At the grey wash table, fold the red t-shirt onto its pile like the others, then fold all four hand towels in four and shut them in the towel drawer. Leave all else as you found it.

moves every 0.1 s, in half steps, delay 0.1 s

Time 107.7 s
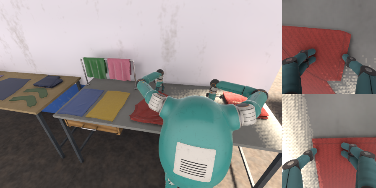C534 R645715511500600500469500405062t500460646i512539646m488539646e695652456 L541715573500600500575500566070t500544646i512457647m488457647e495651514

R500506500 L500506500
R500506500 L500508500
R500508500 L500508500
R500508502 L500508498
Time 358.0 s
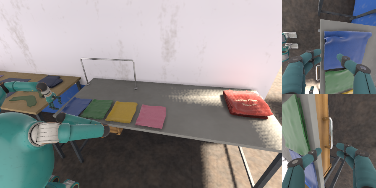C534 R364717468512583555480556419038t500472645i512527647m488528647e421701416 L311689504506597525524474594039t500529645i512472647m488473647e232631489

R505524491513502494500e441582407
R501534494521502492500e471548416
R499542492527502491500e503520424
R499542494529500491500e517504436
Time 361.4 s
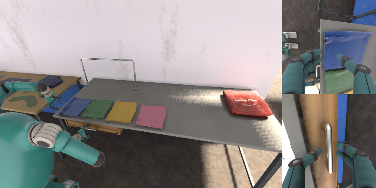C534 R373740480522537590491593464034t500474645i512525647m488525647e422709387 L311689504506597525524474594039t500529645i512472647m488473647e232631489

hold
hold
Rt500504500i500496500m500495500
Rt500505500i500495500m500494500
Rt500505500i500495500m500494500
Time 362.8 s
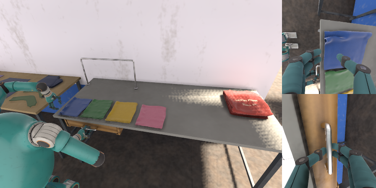C534 R374740480522537590491593464009t500487646i512513647m488513647e422709387 L311689504506597525524474594039t500529645i512472647m488473647e232631489

Rt500518491i500485493m500482493
Rt500520489i500484492m500481492
Ri500484493
Rt500519490m500482492
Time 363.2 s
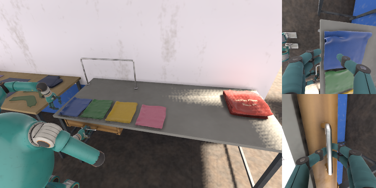C534 R374741481522538590491593464000t500495642i512508645m488506645e422709387 L311689504506597525524474594039t500529645i512472647m488473647e232631489

Rt500512494i500488495
Rt500509496m500489495
Rt500493505i500506503m500505502
Rt500495505
Rt500497504
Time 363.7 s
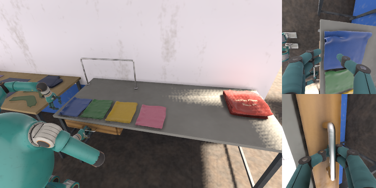C534 R373740480522537590491593464000t500497642i512506645m488505645e422709387 L311689504506597525524474594039t500529645i512472647m488473647e232631489

Rt500501499i500497499m500496499
R500500500t500511494i500489496m500489496
R500500498t500517489i500483493m500483493
R499500496t500515491i500487494m500486493
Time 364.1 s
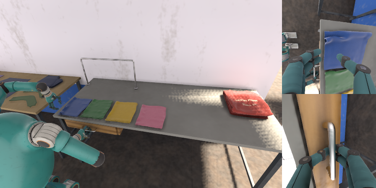C534 R373741480522538590491593464000t500498643i512504645m488504645e422709387 L311689504506597525524474594039t500529645i512472647m488473647e232631489

R496498490t500507496i500493497m500492496
R495498485t500509496i500492497m500491496
R494498479t500513493i500488495m500487494
R494498477t500514492i500488494
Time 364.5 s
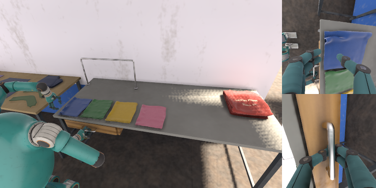C534 R373741478522537590491593464000t500498643i512504645m488504645e422710385 L311689504506597525524474594039t500529645i512472647m488473647e232631489

R493498471t500514492m500486494
R490498467i500488494m500486493
R490498463
R489498461
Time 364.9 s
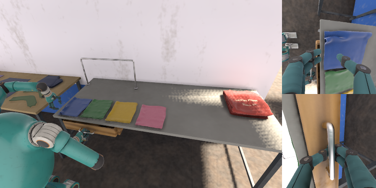C534 R371741471522538590491593464000t500499643i512504645m488503645e422710381 L311689504506597525524474594039t500529645i512472647m488473647e232631489

R489498461
R489498461
R489498461
R489498461
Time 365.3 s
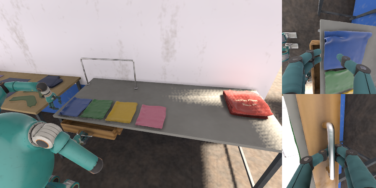C534 R369741464522538590491593464000t500499643i512504645m488503645e421710375 L311689504506597525524474594039t500529645i512472647m488473647e232631489

R489498461
R491498461
R491498463
R492498467e499498484
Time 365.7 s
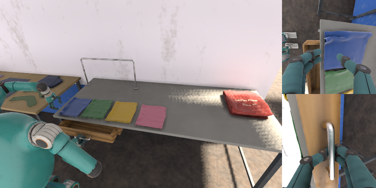C534 R368741456522538590491593464000t500499643i512504645m488503645e421710369 L311689504506597525524474594039t500529645i512472647m488473647e232631489

R493498471
R494498475
R495498481
R495498485
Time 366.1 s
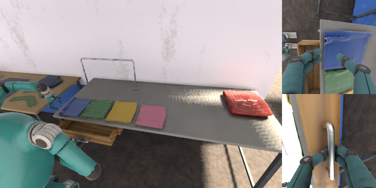C534 R366741451522538590491593464000t500499643i512504645m488503645e420710367 L311689504506597525524474594039t500529645i512472647m488473647e232631489

R496498490
R499498492
hold
hold
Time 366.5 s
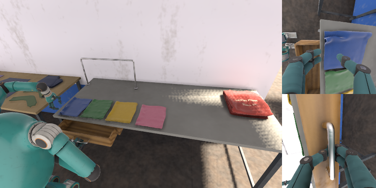C534 R366741449522537590491593464000t500499642i512504645m488503645e420710366 L311689504506597525524474594039t500529645i512472647m488473647e232631489

Ri500487494
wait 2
Rt500514492m500486493 B499500500
B497500500
B496500500
B495500500
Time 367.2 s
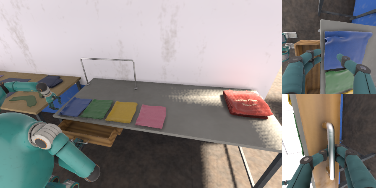C534 R365741448522537590491593464000t500499643i512504645m488503645e420710365 L311689503506597525524474594039t500529645i512472647m488473647e232631488

B493500500
B492500500
B491500500
B491500500
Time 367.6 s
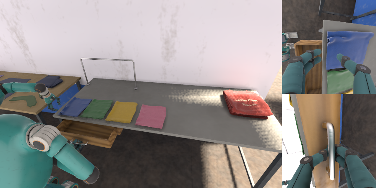C534 R365741445522537590491593464000t500499643i512504645m488503645e419710361 L310689500506597525524474594039t500529645i512472647m488473647e231631485

B490500500
B490500500
B490500500
B491500500
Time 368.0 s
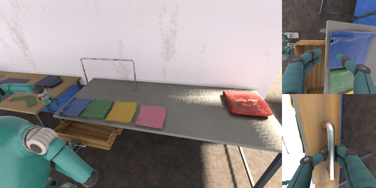C534 R363741440522537590491593464000t500499643i512504645m488503645e418710357 L309689495506597525524474594039t500529645i512472647m488473647e230631481

B491500500
B492499500
B492499500
B494500500
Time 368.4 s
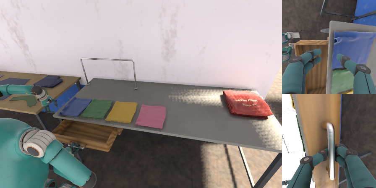C534 R363741436522537590491593464000t500499643i512504645m488503645e417710353 L308689491506597525524474594039t500529645i512472647m488473647e229631477

B495500500
B496500500
hold
R500498498
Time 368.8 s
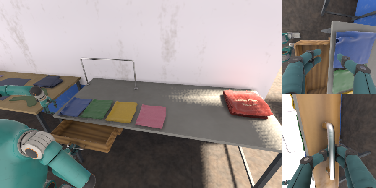C534 R362741435522537590491593464000t500499643i512504645m488503645e417710352 L308689490506597525524474594039t500529645i512472647m488473647e229631476

B499500500
B497500500
B496500500
B494500500
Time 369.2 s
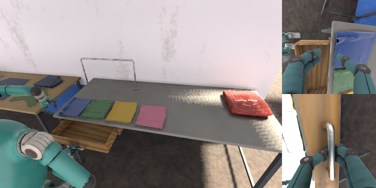C534 R362741434522537590491593464000t500499643i512503645m488503645e416710351 L307689489506597525524474594039t500529645i512472647m488473647e228631475

B493500500
B492500500
B491500500
B491500500
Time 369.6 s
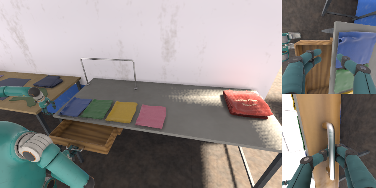C534 R361741430522537590491593464000t500499643i512503645m488503645e416710347 L307689485506597525524474594039t500529645i512472647m488473647e228631471

B490500500
B490500500
B490500500
B490500500
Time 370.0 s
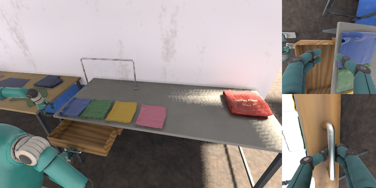C534 R360741426522537590491593464000t500499643i512503645m488503645e414710343 L305689481506597525524474594039t500529645i512472647m488473647e226631467

B491500500
B492500500
B493500500
B494500500
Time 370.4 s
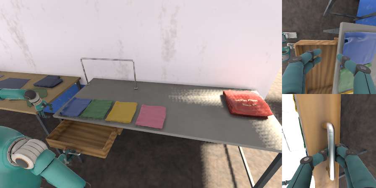C534 R359741423522537590491593464000t500499643i512503645m488503645e413710340 L305689478506597525524474594039t500529645i512472647m488473647e226631463

B495500500
B496500500
hold
hold
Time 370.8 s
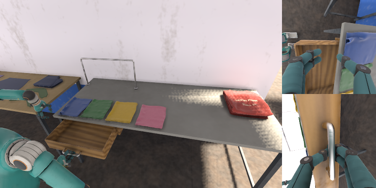C534 R359741421522537590491593464000t500499643i512503645m488503645e413710338 L304689476506597525524474594039t500529645i512472647m488473647e225631462

B498500500
B495500500
B492500500
B491500500
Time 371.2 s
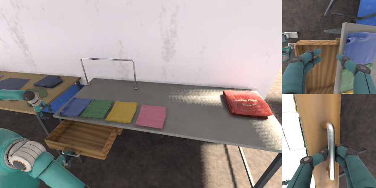C534 R358741419522537590491593464000t500499643i512503645m488503645e413710336 L304689474506597525524474594039t500529645i512472647m488473647e225631460

B492499500
B494499500
B496500500
hold
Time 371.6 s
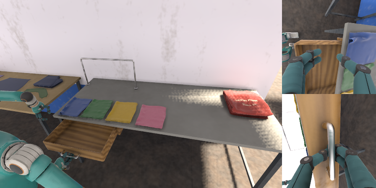C534 R358741417522537590491593464000t500499643i512503645m488503645e412710333 L303689471506597525524474594039t500529645i512472647m488473647e224631457

hold
hold
hold
hold
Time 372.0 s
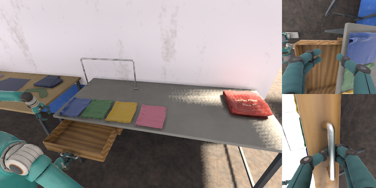C534 R358741417522537590491593464000t500499643i512503645m488503645e412710333 L303689471506597525524474594039t500529645i512472647m488473647e224631457

R500500500t500512493i500489494m500488494
Rt500503498i500496498m500496498
Rt500494502i500504501m500504501
Rt500485502i500512501m500512501
Rt500478502i500516501m500519501
Rt500477502i500522501m500522501
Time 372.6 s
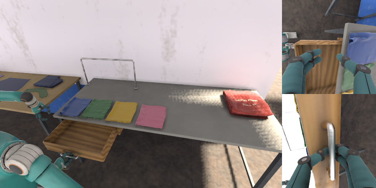C534 R358740417522537590491593464009t500486645i512513646m488513646e412710333 L303689471506597525524474594039t500529645i512472647m488473647e224631457

Rm500516500
Rt500492500
Rt500493500
hold
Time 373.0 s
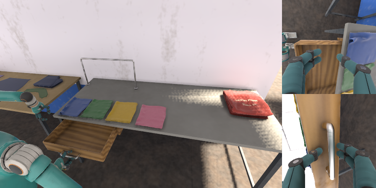C534 R357741416522538590491593464038t500473645i512529647m488528646e412710333 L303689471506597525524474594039t500529645i512472647m488473647e224631457

Rt500494501
Rt500494501
Rt500494501
Rt500494501
Rt500494501
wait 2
Rt500495501 B498500500
B488501500
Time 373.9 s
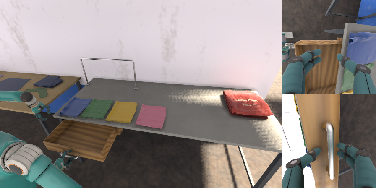C534 R357741416522538590491593464043t500469645i512529647m488529646e412710333 L303689471506597525524474594039t500529645i512472647m488473647e224631457

B473502500
Rt500502500 B459503500
Rt500504500 B452504500
B454504501
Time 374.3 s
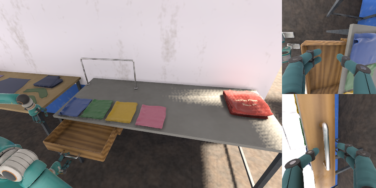C534 R353741404522538590491593464045t500466646i512529647m488529646e407710318 L299689459506597525524474594039t500529645i512472647m488473647e219631442

Rt500503500 B464503501
B479502500
hold
hold
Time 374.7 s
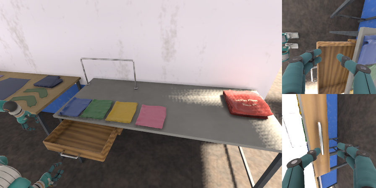C534 R348740390522537590491593464042t500470646i512529647m488529646e403710308 L294689445506597525524474594039t500529645i512472647m488473647e215631431

hold
hold
hold
hold
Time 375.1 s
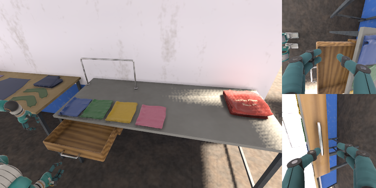C534 R349741392522538590491593464042t500470646i512529647m488529646e403710308 L294689446506597525524474594039t500529645i512472647m488473647e215631432

hold
R501500504
R501498508498500500500m500501500 L500500500
R504496513494500501500 L500500502
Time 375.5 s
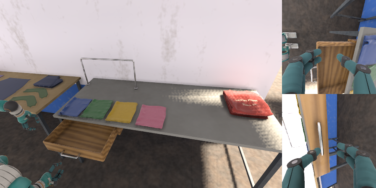C534 R349740392522538590491592463042t500470646i512529647m488529646e403710309 L294689446506597525524474594039t500529645i512472647m488473647e215631432

R506494521492500501500t500499500i500501500m500502500 Lt500501500i500499500m500499500
R509490529490500504500m500501500 L503502504498500500500
R510488535489500504500t500498500i500502500m500502500 L505502503
R511486539484500503500 L505502505
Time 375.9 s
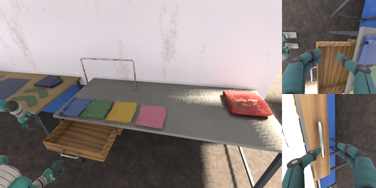C534 R351739398521545587489589456044t500469646i512530647m488530646e405710314 L295690447506597524524475594041t500530646i512472647m488472647e216631432

R511482541482500503500t500498500i500503500m500502500 L505502507i500499500m500499500
R509478539483500505500i500502500 L505502507498500500500
R510476535481502505500t500497500i500502500m500502500 L505502507t500501500i500499500
R507474529481502505500 L508502509498500500500
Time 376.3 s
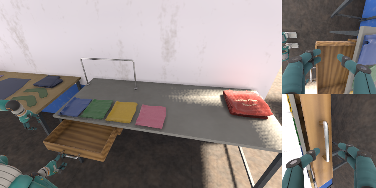C534 R352735406520556581486583446048t500467646i512532647m488532646e406710324 L296690448506597523524476594042t500530646i512471647m488471647e217631433

R504472524479500506500t500497500i500503500m500503500 L508502509498500500500t500502500i500499500m500498500
R503470518477500506500i500502500 L508502509498500500500
R502466514475500506500t500498500i500503500m500503500 L508502511496498501500i500498500
R502464512475500506500 L508504511t500501500
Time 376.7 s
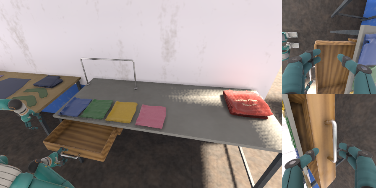C534 R353729410517569570483572433053t500464646i512534647m488534646e405709335 L297690450506598522524478595044t500531646i512470647m488470647e219632434

R500462510475500506500t500498500i500503500m500502500 L510504512498500500500t500501500i500498500m500498500
R500460510474500504500i500502500m500502500 L510504512496502501500t500501500
R498460513475500506500t500497500i500503500m500503500 L510504512t500502500i500498500
R499462516477500506500i500502500m500502500e499470575 L511504514498500500500
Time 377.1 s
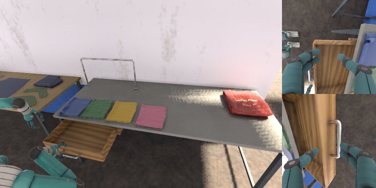C534 R353720413513584553480555419057t500462646i512537647m488537646e402707349 L300691453505598519524481595047t500533645i512468647m488468647e222633434

R499462518477500506500t500497500i500503500m500503500e535426593 L513504516496500501500t500502500i500498500m500498500
R501460526477500506500i500502500e539412593 L513504518496500501500t500502500
R500460533479500506500t500497500i500503500m500503500e520424578 L515506518496500501500t500503500i500498500m500497500
R497458541481500505500e503436566 L516506520494500503500t500502500i500498500
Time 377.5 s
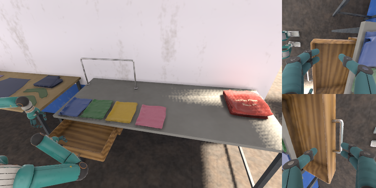C534 R353712417510591541478542412062t500460646i512539647m488539646e408692367 L303692457504599516524483596051t500535645i512467647m488467647e226634436

R496458549481500505500t500497500i500503500m500503500e499436563 L518506521494500503500t500503500i500497500m500497500
R496462558481500505500e498428561 L518506523496500501500t500502500
R497468562481500505500t500498500i500502500m500502500e499424555 L518508523496500501500t500503500i500497500m500497500
R495474564483500505500e496426549 L521506525494500501500
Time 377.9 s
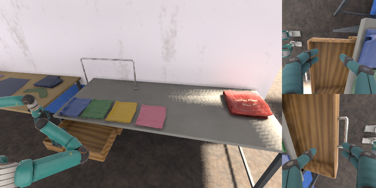C534 R352704428507596526477527407068t500457646i512542647m488542646e407676381 L306694461503599512524488596056t500537645i512464647m488464647e232635437

R497482563483500505500e491430544 L521510525494500501500t500503500i500497500m500497500
R498486567485500505500e485432541 L521510525494500501500
R497488574487500504500e479432540 L521506527494500501500t500503500i500496500m500497500
R497492576489500504500e469438542 L521508527494500501500i500497500
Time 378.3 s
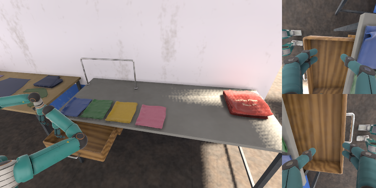C534 R351700445503599512476512404069t500456646i512543647m488542646e403661391 L312696468501600506525494597062t500540645i512461647m488461647e240637438

R499492577489500504500e458452540 L521510525494500501500t500503500i500497500m500497500
R498492571490500504500e452468537 L518508523494500501500
R497496563492500501500 L518506521496500501500t500502500i500498500m500498500
R499500551494500501500 L515506516496500501500
